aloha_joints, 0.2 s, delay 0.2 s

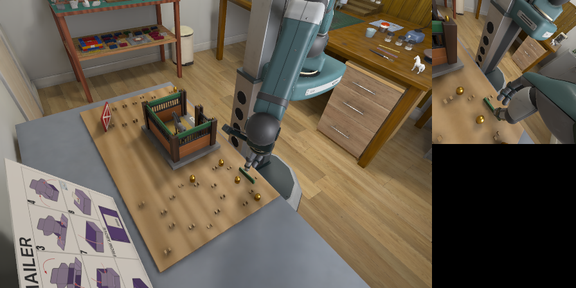R joints 61 42 98 67 -166, 252 -386 69, -5 -20 -98, -31 93 -18, 16, tips 15 32 124, 24 62 125, 6 62 125. Torso joints 607. Base. Camera 589 -786 653, -56 43 -70, 56 83 6
[1.058, 0.733, 1.709, 1.177, -2.900, 0.16, 0.015, 0.032, 0.124, 0.024, 0.062, 0.125, 0.006, 0.062, 0.125, 0.607, 0.000, 0.000, 0.000]

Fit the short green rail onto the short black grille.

[1.060, 0.743, 1.711, 1.160, -2.899, 0.16, 0.015, 0.032, 0.124, 0.024, 0.061, 0.125, 0.006, 0.062, 0.125, 0.608, 0.000, 0.000, 0.000]
